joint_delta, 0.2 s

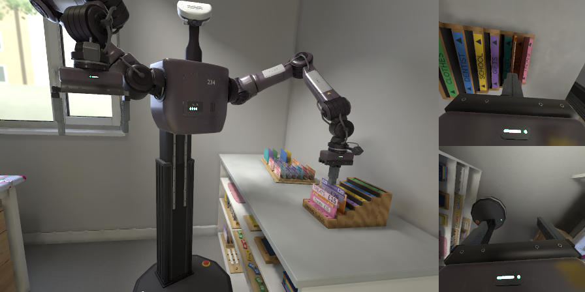R joints 18 136 -9 130 -68 41 127, 318 -383 1134, 0 0 -100, 0 -100 0, 110. L joints -50 135 16 97 -45 22 105, 477 388 922, -1 0 -100, -47 -89 0, 0. Torso joints 759. Base. Camera 856 -441 1198, -79 58 -19, 59 81 4

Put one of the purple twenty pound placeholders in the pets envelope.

R501500500500500500500500 L490503503497502498503500 B500500500
